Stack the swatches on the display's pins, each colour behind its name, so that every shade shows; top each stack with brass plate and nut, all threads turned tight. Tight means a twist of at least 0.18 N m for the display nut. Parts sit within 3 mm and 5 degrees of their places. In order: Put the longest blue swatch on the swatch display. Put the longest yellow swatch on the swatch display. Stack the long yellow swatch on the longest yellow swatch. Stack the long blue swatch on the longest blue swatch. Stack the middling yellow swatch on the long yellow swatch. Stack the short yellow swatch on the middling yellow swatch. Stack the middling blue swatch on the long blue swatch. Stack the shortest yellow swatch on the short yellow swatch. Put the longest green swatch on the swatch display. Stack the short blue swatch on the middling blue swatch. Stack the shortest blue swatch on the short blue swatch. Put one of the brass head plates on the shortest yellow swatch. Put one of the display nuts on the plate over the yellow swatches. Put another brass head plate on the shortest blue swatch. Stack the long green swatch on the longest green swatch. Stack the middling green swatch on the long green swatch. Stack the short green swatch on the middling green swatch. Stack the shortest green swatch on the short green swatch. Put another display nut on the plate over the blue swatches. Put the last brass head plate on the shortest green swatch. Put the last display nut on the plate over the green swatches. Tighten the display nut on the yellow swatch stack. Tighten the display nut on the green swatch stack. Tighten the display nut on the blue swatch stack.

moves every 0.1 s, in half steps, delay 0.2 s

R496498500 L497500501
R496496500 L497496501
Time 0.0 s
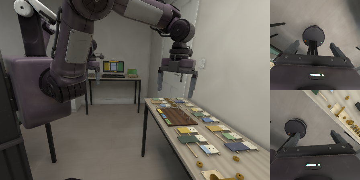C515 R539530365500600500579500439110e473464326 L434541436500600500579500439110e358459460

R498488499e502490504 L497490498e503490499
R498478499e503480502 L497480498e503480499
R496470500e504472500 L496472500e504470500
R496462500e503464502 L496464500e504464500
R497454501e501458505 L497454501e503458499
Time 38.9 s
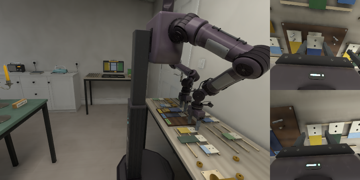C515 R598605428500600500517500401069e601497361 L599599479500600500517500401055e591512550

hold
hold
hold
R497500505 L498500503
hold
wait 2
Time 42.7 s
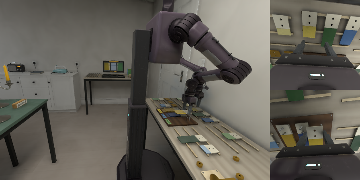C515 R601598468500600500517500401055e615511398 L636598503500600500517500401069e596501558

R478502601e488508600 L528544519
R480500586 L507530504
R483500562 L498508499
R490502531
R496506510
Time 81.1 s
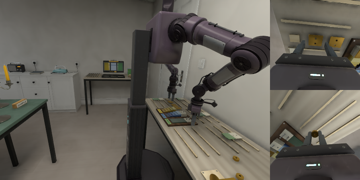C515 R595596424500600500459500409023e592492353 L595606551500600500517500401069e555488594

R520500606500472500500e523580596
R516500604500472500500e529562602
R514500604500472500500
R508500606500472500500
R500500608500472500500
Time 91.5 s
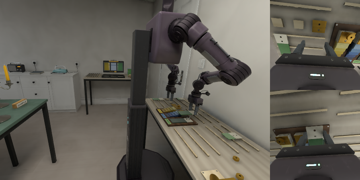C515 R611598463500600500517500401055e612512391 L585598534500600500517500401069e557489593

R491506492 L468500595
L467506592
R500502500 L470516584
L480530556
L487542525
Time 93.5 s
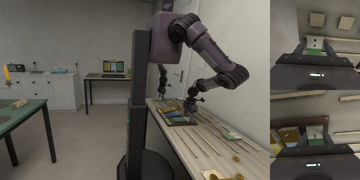C515 R603610458500600500517500401055e607514387 L574612569500600500517500401069e541480598

R499500497501500498514 L498498499500500500475
hold
hold
R498500499
L499498497
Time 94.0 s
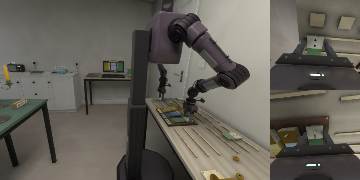C515 R603610458500600500517500401055e607514387 L574612569500600500517500401069e541480598

R498498499500498500500
R499494497 L499494497500500500490
R501470498 L499468497500500500490
R503446495 L501442494
R525442478 L508432472
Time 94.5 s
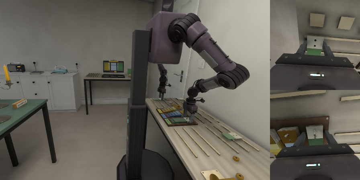C515 R603610458500600500518500402069e607514387 L574612569500600499517499401055e541480598

R553450460 L516440444
R573470446 L527462418
R584490439 L532488398e561542493
R589500435 L535498393
R591500436 L537498394
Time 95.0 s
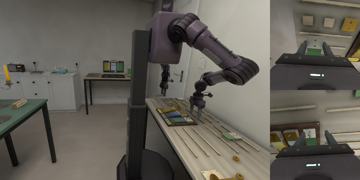C515 R613597451500600500518500402069e609507379 L577597558500600499517499401055e539476598

R587500438e506468478 L533500392
R585498437 L532500390
R588498437 L533498392
R587500438 L531498392e587560431
R584504439 L531500392e585554423
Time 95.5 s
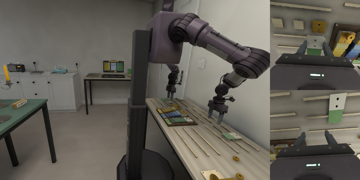C515 R638597434500600500518500402069e610499371 L587597528500600500517500401055e561493590

R579512443 L531500392e576550413
R554530461 L527500390e569544406
R526544481 L523500390e560538401
R504532493 L520502390e553532399
L517502391
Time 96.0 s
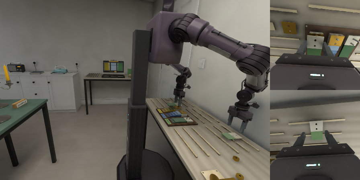C515 R660601418500600500518501402069e613496372 L596598498500600500517500401055e582507569

R496498502 L516502390
L513500393
L513500410
L509502431
L503504464
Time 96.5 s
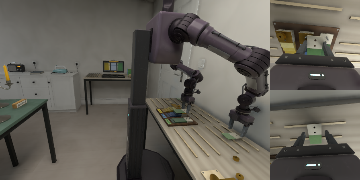C515 R661605417500600500518500402069e613498374 L601598468500600500517500401055e593515540

L501504491
L498504503
hold
hold
hold
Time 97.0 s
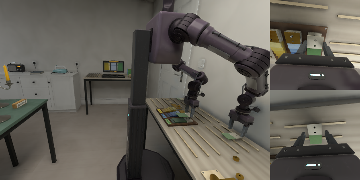C515 R661605417500600500518500402069e613498374 L603600458500600500517500401055e594515530

hold
L499498502
R498498503
R497498505 L500498504
hold
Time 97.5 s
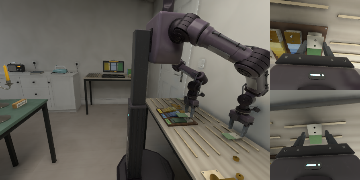C515 R661605417500600500518500402069e613498374 L603600458500600500517500401055e594515530

hold
hold
R497512501 L495500501
R497526501 L495504501
R497528501500502500500 L496508502
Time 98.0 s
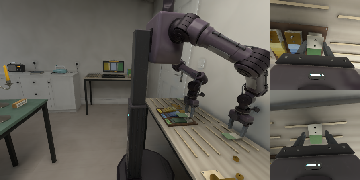C515 R661606418500600500518500402069e613498374 L603600458500600500517500401055e594515531

R500520500 L496512502
R499512502 L497524501e501500494
R497504501 L497534501
R497500501 L499532502
L497522501
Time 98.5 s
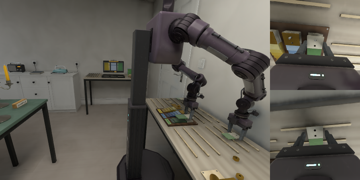C515 R661612418500600500517500401069e613501377 L603605458500600500517500401055e594516530

L497510501
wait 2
R497498501500500500475 L498500503501500498514
hold
L499500502500500500500
hold
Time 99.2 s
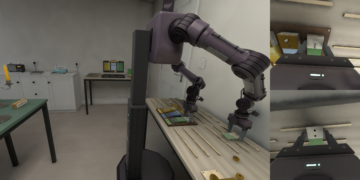C515 R661612418500600500517500401069e613501377 L603609458500600500517500401055e593517529

hold
L497498501
R497494501498500499490 L497492501
R497470501498500499490 L498468503
R495446504500500500490 L501446514
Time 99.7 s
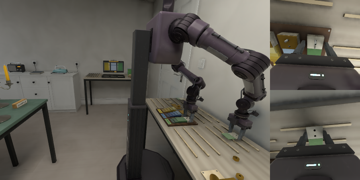C515 R661612418500600500517500401055e613501377 L603609458500600500517500401069e593517529

R479434515 L508446545
R459436529e497476477 L516460578e507476570
R437460546 L521478600e499474586
R421486557 L523494608e487476590
R411500561 L524500611e479474588
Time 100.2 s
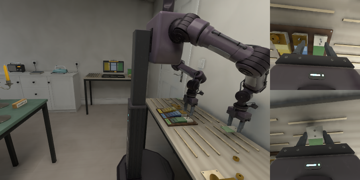C515 R656599420500600500517500401055e612496371 L605598467500600500517500401069e594514539

R411502561 L525500609e475470583
R411502561 L526500607
R411500561 L523498608
R411500561 L524498611
R411502561 L524500611
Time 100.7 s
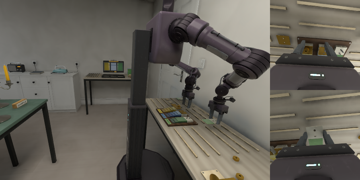C515 R634598437500600500517500401055e610500372 L612597497500600500517500401069e588506564

R411502561 L525500609e469464551
R415500558 L526500607e470464545
R429500548 L526500607e470470538
R445502537 L525498609e473472533
R470504519 L523498608e477474526
